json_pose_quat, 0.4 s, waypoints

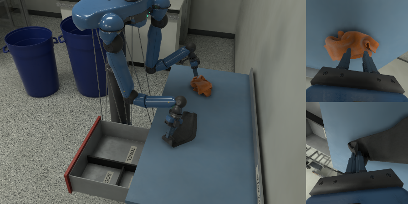R 478 -195 236, 4 -51 -86, 53 74 -41, 4. L 293 411 310, 19 17 -97, -63 78 1, 37. Base. Camera 1107 -1212 1458, -46 63 -63, 79 61 2
{"right": {"position": [0.478, -0.195, 0.236], "rotation": [0.089, 0.260, 0.929, -0.248], "gripper": 0.004}, "left": {"position": [0.293, 0.411, 0.310], "rotation": [0.121, -0.331, 0.934, 0.050], "gripper": 0.037}, "base": [0.000, 0.000, 0.000]}

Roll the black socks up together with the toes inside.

{"right": {"position": [0.487, -0.178, 0.224], "rotation": [0.090, 0.270, 0.909, -0.304], "gripper": 0.024}, "left": {"position": [0.294, 0.411, 0.309]}}
